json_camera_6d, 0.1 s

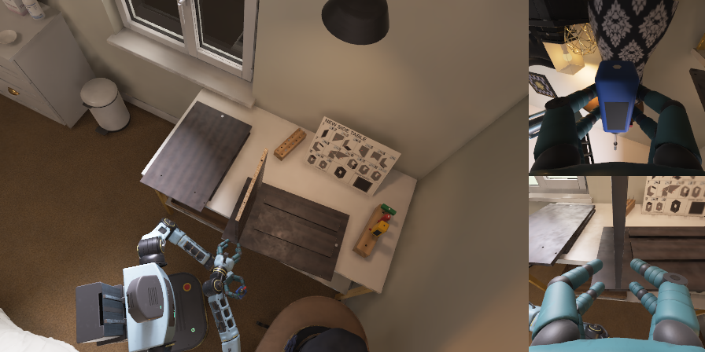R -146 318 1557, 27 -60 75, 94 34 -7, 36, tips 18 -26 131, 19 26 131, -19 26 131, -19 -26 131. L -118 577 1708, 72 53 -46, 69 -64 34, 34, tips 19 25 131, 19 -26 130, -19 -26 130, -19 24 131. Base. Camera 2448, 8 -40 -91
{"right": {"position": [-0.146, 0.318, 1.557], "rotation": [0.216, -0.725, -0.654, 0.937, 0.341, -0.069], "gripper": 0.036, "thumb": [0.018, -0.026, 0.131], "index": [0.019, 0.026, 0.131], "middle": [-0.019, 0.026, 0.131], "ring": [-0.019, -0.026, 0.131]}, "left": {"position": [-0.118, 0.577, 1.708], "rotation": [0.110, 0.563, 0.819, 0.690, -0.636, 0.345], "gripper": 0.034, "thumb": [0.019, 0.025, 0.131], "index": [0.019, -0.026, 0.130], "middle": [-0.019, -0.026, 0.130], "ring": [-0.019, 0.024, 0.131]}, "base": [0.000, 0.000, 0.000]}

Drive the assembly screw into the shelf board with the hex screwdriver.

{"right": {"position": [-0.142, 0.308, 1.562], "rotation": [0.216, -0.724, -0.656, 0.937, 0.342, -0.069], "gripper": 0.036, "thumb": [0.018, -0.026, 0.131], "index": [0.019, 0.026, 0.131], "middle": [-0.019, 0.026, 0.131], "ring": [-0.019, -0.026, 0.131]}, "left": {"position": [-0.119, 0.566, 1.779], "rotation": [0.134, 0.537, 0.833, 0.577, -0.726, 0.375], "gripper": 0.019, "thumb": [0.019, -0.013, 0.112], "index": [0.017, 0.028, 0.083], "middle": [-0.021, 0.028, 0.089], "ring": [-0.021, -0.029, 0.082]}, "base": [0.000, 0.000, 0.000]}
